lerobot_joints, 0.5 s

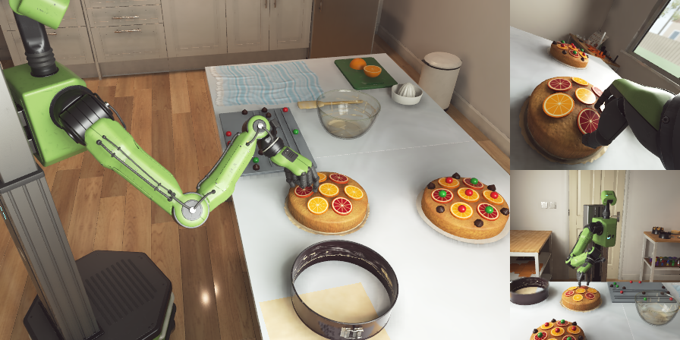R joints 23 44 103 -103 68, 516 -509 76, 17 -16 -97, 25 -95 20, 39, tips 15 9 124, 15 81 125, 6 44 68, -10 42 61. Torso joints 537. Base. Camera -259 -1182 907, 52 60 -61, 75 -66 0
{"j1.pos": 22.8, "j2.pos": 44.5, "j3.pos": 103.2, "j4.pos": -102.5, "j5.pos": 67.5, "grip.pos": 41, "thumb_x.pos": 15.2, "thumb_y.pos": 8.6, "thumb_z.pos": 124.0, "index_x.pos": 14.8, "index_y.pos": 80.9, "index_z.pos": 125.3, "middle_x.pos": 6.0, "middle_y.pos": 44.3, "middle_z.pos": 68.1, "ring_x.pos": -9.7, "ring_y.pos": 41.6, "ring_z.pos": 60.8, "t1.pos": 537.5, "forward.pos": 0.0, "left.pos": 0.0, "turn_left.pos": 0.0}

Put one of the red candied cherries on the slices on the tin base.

{"j1.pos": 34.3, "j2.pos": 41.9, "j3.pos": 95.2, "j4.pos": -111.9, "j5.pos": 53.1, "grip.pos": 54, "thumb_x.pos": 15.2, "thumb_y.pos": 0.6, "thumb_z.pos": 124.0, "index_x.pos": 14.8, "index_y.pos": 91.9, "index_z.pos": 125.3, "middle_x.pos": 6.0, "middle_y.pos": 43.2, "middle_z.pos": 73.7, "ring_x.pos": -9.8, "ring_y.pos": 40.6, "ring_z.pos": 64.8, "t1.pos": 537.5, "forward.pos": 0.0, "left.pos": 0.0, "turn_left.pos": 0.0}
